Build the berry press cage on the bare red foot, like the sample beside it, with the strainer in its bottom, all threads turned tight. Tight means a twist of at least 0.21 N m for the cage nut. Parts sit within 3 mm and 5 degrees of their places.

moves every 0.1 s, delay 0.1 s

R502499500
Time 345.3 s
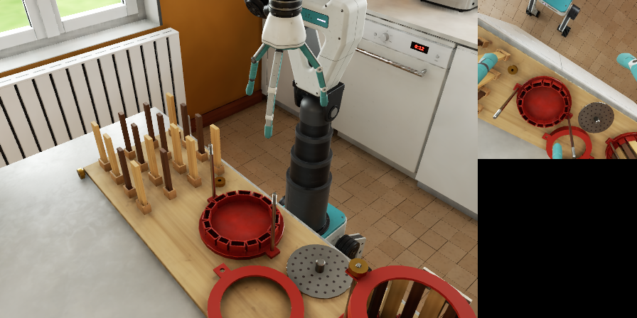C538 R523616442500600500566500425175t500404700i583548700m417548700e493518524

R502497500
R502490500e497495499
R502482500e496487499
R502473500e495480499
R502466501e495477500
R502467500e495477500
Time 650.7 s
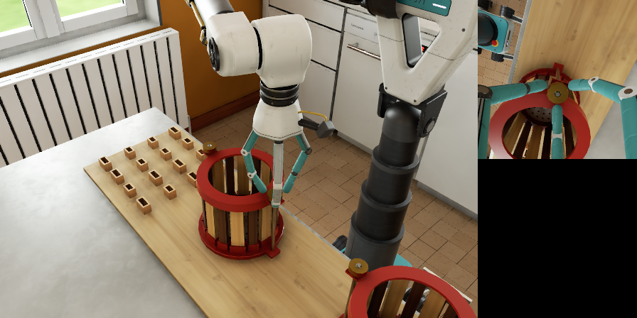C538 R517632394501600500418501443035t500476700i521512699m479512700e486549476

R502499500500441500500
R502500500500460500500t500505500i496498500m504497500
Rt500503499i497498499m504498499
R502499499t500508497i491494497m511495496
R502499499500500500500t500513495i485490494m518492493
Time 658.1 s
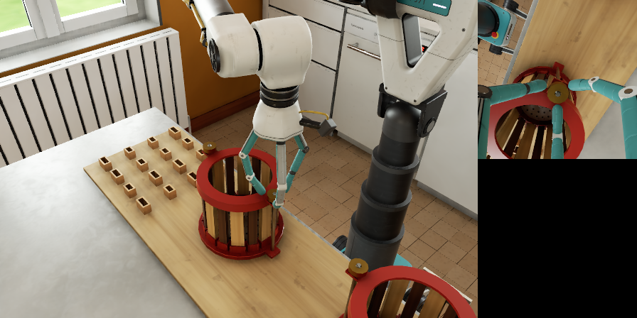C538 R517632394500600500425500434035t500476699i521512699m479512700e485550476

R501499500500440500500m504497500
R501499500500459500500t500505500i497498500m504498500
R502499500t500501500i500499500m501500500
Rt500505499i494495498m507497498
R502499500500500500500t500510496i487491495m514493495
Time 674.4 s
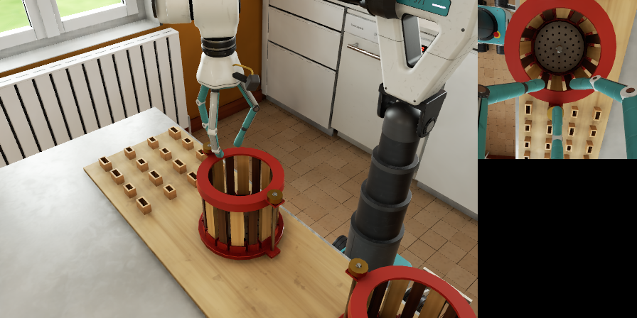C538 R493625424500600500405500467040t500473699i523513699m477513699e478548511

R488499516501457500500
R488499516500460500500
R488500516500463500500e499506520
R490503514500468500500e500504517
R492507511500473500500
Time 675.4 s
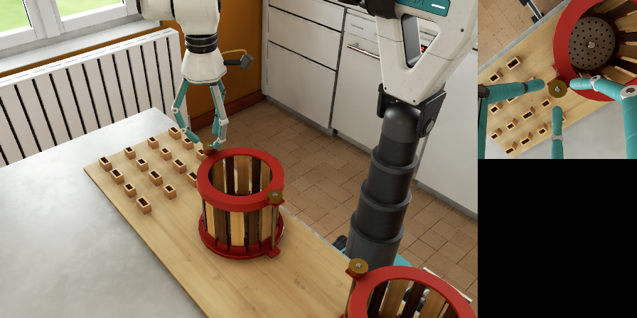C538 R485628433500600500456500410040t500473699i523513699m477513699e477552521

R502504500
R501508500
R502512500
R501512500t500502500i498499500m502499500
R502509500t500508500i493496500m507496500
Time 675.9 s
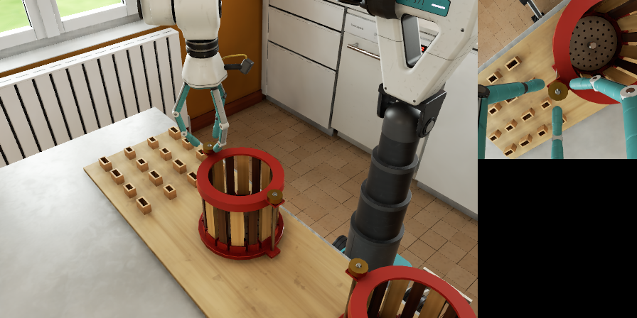C538 R485631433500600500456500410040t500473699i523513699m477513699e477553521

R501506500t500511500i490495500m510494500
Rt500511500i490495500m510494500
Rt500500499i497499499m503499499
Rt500507497i488493495m512493495
Rt500515494i478488490m521488490
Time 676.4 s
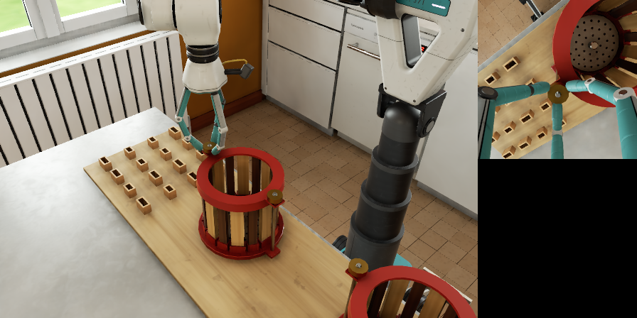C538 R485633433500600500456500410026t500481699i517510700m483510700e477554521

R502500500t500518493i475486489m524486489
hold
Rt500517494
R502499500500503500500
R502499500500517500500
R502499500500534500500
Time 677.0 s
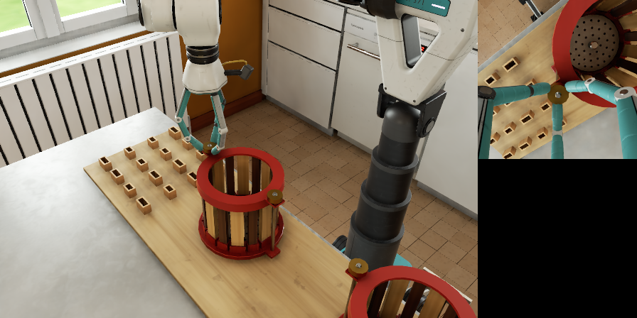C538 R485633433500600500455500411023t500483698i517509699m484509699e477555521

R502499500500551500500e501496501
R502499499500562500500
R502499499500569500500
R502499499500572500500t500516495i474488489m521484490
R501499500500573500500e501495501
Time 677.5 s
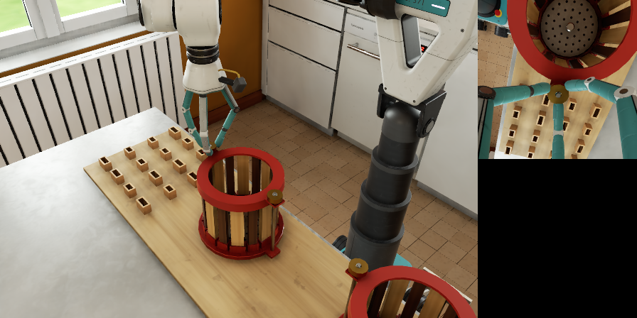C538 R485633433500600500406500466023t500483698i517508699m485510699e477553521

R501499500500571500500
R501499500500561500500i474489489
R502499500500550500500
R501499500500542500500
R501499500500538500500
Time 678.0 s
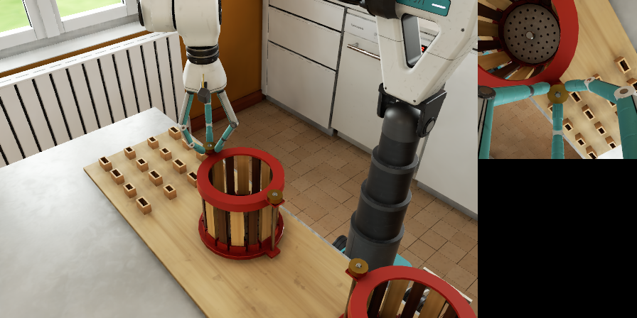C538 R485633433500600500414500551023t500482698i517508699m485509699e478551521

R501499500500536500500i473490489e501495503
R501499500500536500500
R502499500500536500500
R502499501500536501500
R501499501500535501500
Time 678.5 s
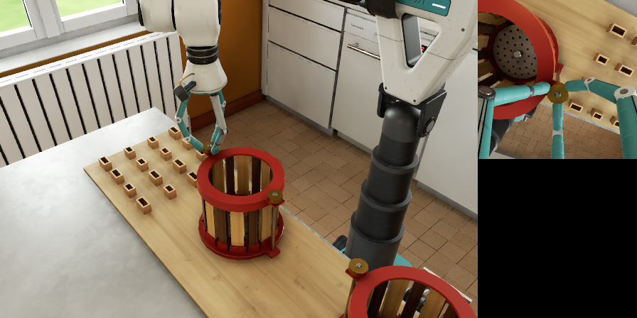C538 R485633432501600500450501587023t500482698i517508699m485509699e478550520

R501499501500535500500m521484490
R501499501500535500500
R501499501500535500500i473491490
R501499501500529500500
R502499500500522500500
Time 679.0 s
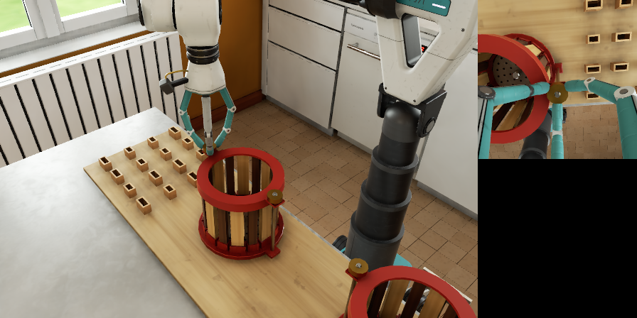C538 R485633432500600499496501600023t500482698i517508699m485509699e478549521

R502499501500515500500
R502499501500510500500
R501499501500507500500m520484491e501497501
R501499501500505500500
R502499501501505500500
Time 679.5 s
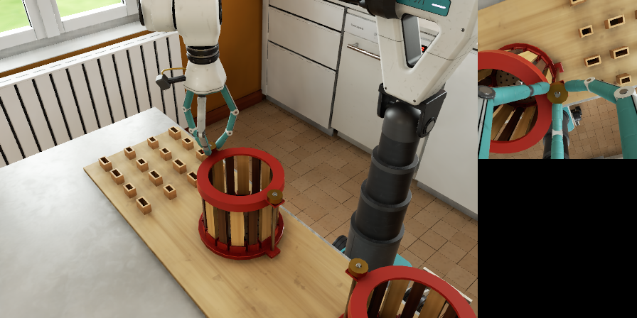C538 R485633432500600499515501599023t500482698i517508699m485509699e478548521

R502499501501505500500
R502499501500505500500
R502498501500505500500
R502498501500505500500
R501499501500505500500
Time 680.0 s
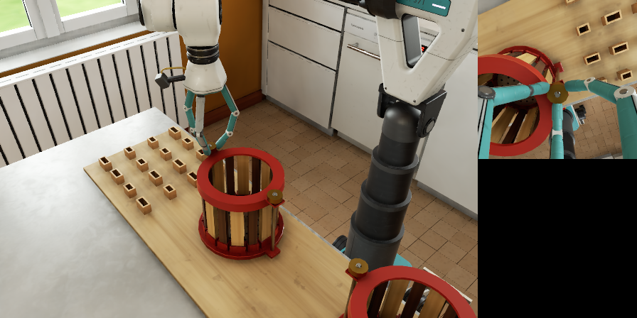C538 R485633432500600499521501598023t500482698i517508699m485509699e478548521

R501499501500505500500
R502499501500505501500i473492490m520483490
R502499501500508501500
R501499501501510500500
R501499501501510500500
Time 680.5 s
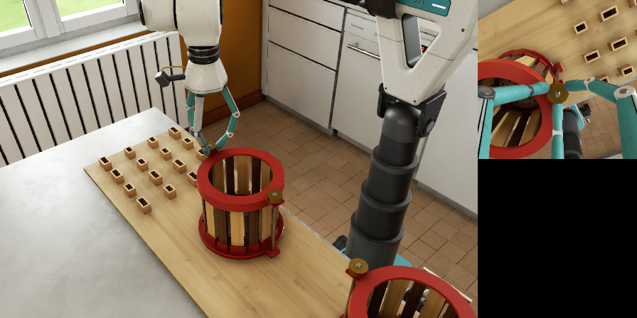C538 R485633432500600499529501596023t500482698i517507699m485509699e478548521

R502499500500499500500i472494490m519481491
hold
Ri471495490m518480490
hold
hold
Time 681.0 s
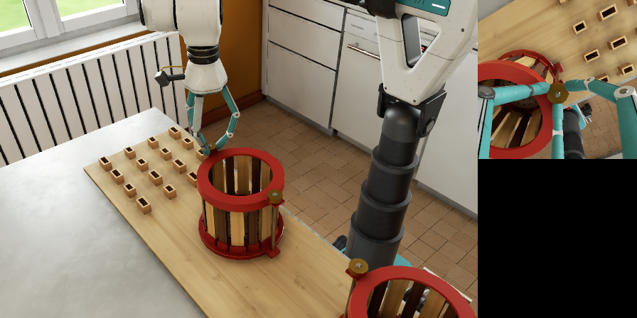C538 R485633432500600499530501596023t500482698i517507699m485509699e478548520

R502499501500503500500
R502499501500506500500
R502499501500508500500
R502499501500509500500t501517494i471495490m518479490
R502499500500499500500
hold
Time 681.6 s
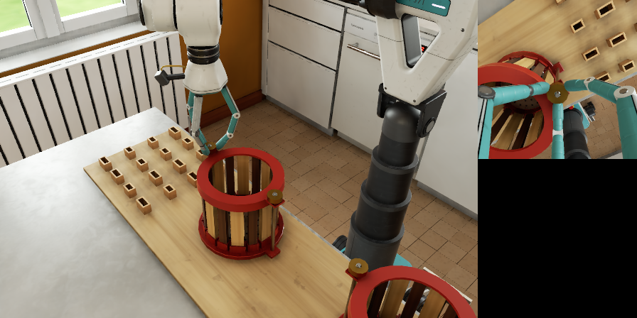C538 R485633432500600499535501594023t500482698i517507699m485509699e478548521

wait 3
R502498500t501514496i480494493m514486494
Rt500505499i492499498m504494498
Rt500499500i500501500m499500500
Rt500499500i501501500m499500500
Rt500498500i501501500m498501500
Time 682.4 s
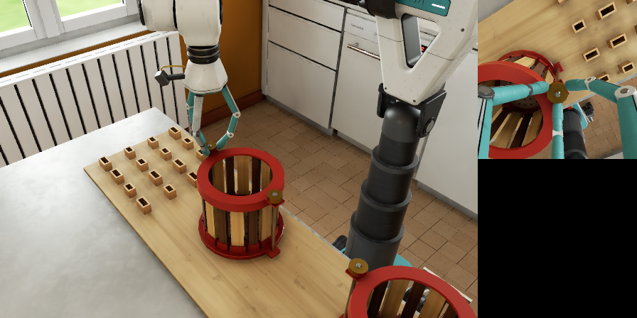C538 R485633432500600499532501595027t500479699i519508699m484510699e478548521

R501498500t500498500i501501500m498501500
R501496500t500498500i501502500m498501500
R501493500i501501500
R502482499t500499500i502502500m497501500
R503469500t500497500i503503500m496502500
R510456506t500491500i507506500m491505500
R517448513t500486501i511507501m488507501
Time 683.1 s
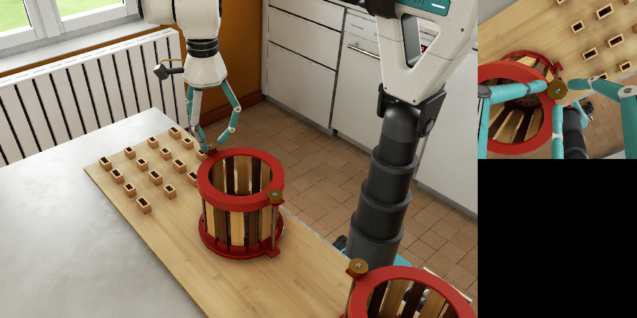C538 R485627433500600499532501595037t500475699i522512699m478513699e479545522

R525442520t500486501i512507501m487507501e509477521
R528442523m492505500
R527449521t500496500i504503500
R522459517
R514474510
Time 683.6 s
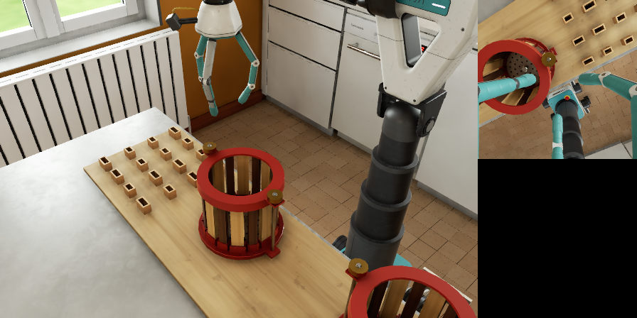C538 R493607439499600499532502595068t500459700i535520700m465521699e482538528

hold
R504495501
hold
hold
hold
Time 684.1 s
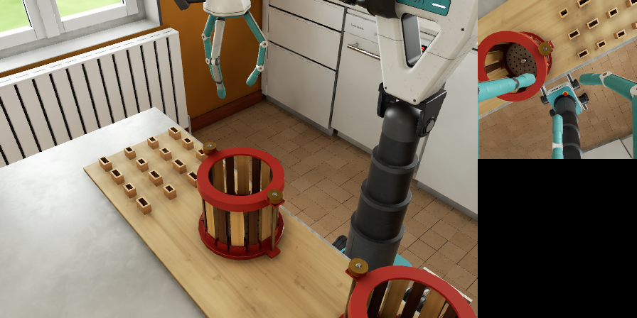C538 R496601442500600499532501595070t500459700i535521700m465521699e483536530

hold
hold
hold
hold
hold
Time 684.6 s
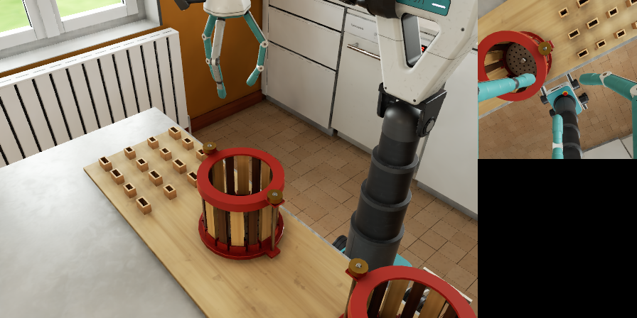C538 R497601442500600499532501595070t500459700i535521700m465521699e483536530

done
